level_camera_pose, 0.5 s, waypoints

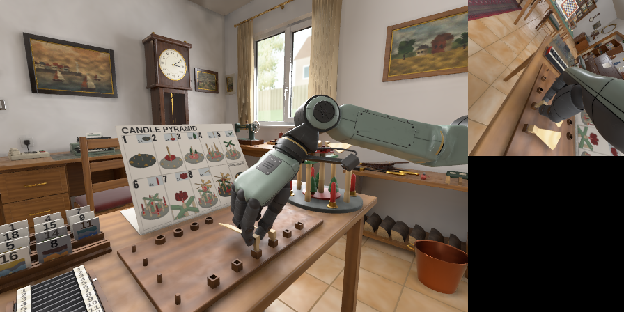R 40 219 397, -15 97 21, -80 0 -59, 0, tips 20 46 148, 22 71 150, 8 53 83, -13 48 74. Camera 273, 0 16 99, 100 1 0
R510555349485597521420500441000t500500500i500500500m500500500r500500500

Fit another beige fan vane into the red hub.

R512527352485597522417500444000t502516495i503485495m500501493r500502494
